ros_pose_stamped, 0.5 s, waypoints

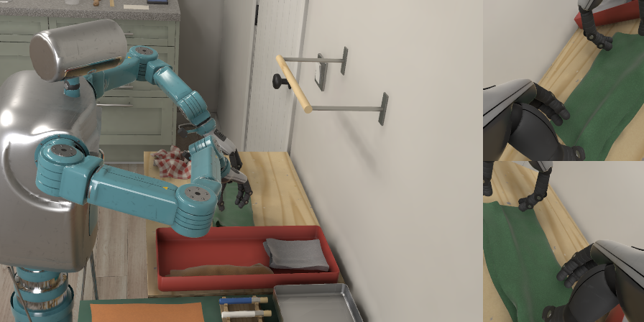R 521 6 50, -1 0 -100, 90 45 0, 40, tips 15 19 124, 21 74 125, 4 74 125. L 516 183 51, -1 0 -100, -93 37 0, 43, tips 15 -18 124, 21 -75 125, 4 -76 126. Base. Camera 238 -1571 1019, 17 87 -46, 99 -15 8
right_pose: {position: {x: 0.5206, y: 0.0056, z: 0.0499}, orientation: {x: -0.526, y: -0.850, z: 0.000, w: 0.004}}
right_gripper: {position: 0.0404}
right_thumb: {thumb_x: 0.0151, thumb_y: 0.0190, thumb_z: 0.1239}
right_index: {index_x: 0.0211, index_y: 0.0744, index_z: 0.1251}
right_middle: {middle_x: 0.0038, middle_y: 0.0744, middle_z: 0.1253}
left_pose: {position: {x: 0.5161, y: 0.1833, z: 0.0508}, orientation: {x: 0.563, y: -0.826, z: -0.001, w: 0.003}}
left_gripper: {position: 0.0430}
left_thumb: {thumb_x: 0.0148, thumb_y: -0.0177, thumb_z: 0.1240}
left_index: {index_x: 0.0206, index_y: -0.0754, index_z: 0.1255}
left_middle: {middle_x: 0.0043, middle_y: -0.0760, middle_z: 0.1255}
base: {forward: 0.0000, left: 0.0000, turn_left: 0.000}

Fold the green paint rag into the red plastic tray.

right_pose: {position: {x: 0.5672, y: 0.0203, z: 0.0647}, orientation: {x: -0.298, y: -0.955, z: 0.000, w: 0.003}}
right_gripper: {position: 0.0402}
right_thumb: {thumb_x: 0.0153, thumb_y: 0.0189, thumb_z: 0.1240}
right_index: {index_x: 0.0211, index_y: 0.0746, index_z: 0.1249}
left_pose: {position: {x: 0.4924, y: 0.1543, z: 0.0648}, orientation: {x: 0.296, y: -0.955, z: 0.002, w: 0.003}}
left_gripper: {position: 0.0434}
left_thumb: {thumb_x: 0.0149, thumb_y: -0.0177, thumb_z: 0.1240}
left_index: {index_x: 0.0211, index_y: -0.0756, index_z: 0.1254}
left_middle: {middle_x: 0.0043, middle_y: -0.0762, middle_z: 0.1255}
base: {forward: 0.0000, left: 0.0001, turn_left: 0.000}
